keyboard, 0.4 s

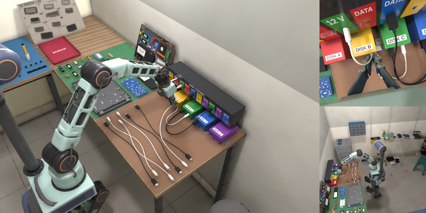R 62 1033 1110, 27 94 20, 60 0 -80, 10. Base. Camera 1082, -1 69 72, 100 1 0

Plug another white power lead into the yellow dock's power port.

> a2 s2 x10
